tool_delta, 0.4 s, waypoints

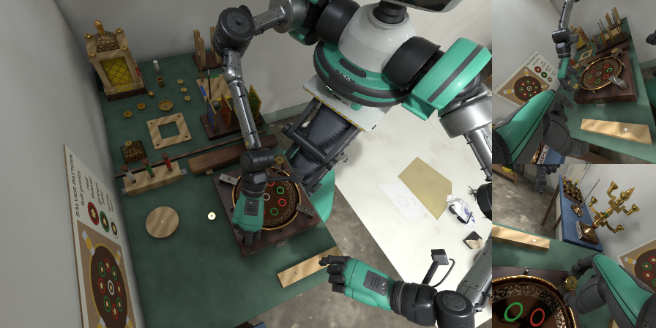R 70 701 200, 1 100 0, -11 0 -99, 34, tips 15 25 125, 26 73 126, 8 75 126, -10 40 66, -22 39 59. L 266 627 73, -16 98 9, 84 18 -51, 48, tips 15 -4 125, 15 -89 125, 6 -44 74, -9 -40 66, -21 -39 59. Base. Camera 805, 7 86 50, 100 -8 0

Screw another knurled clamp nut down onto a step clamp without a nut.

R486505501501500502495t500500500i498496499m499495499r500500500l500500499 L499498500500500500499t500500500i500500500m500500500r500500500l500500501 B500499498
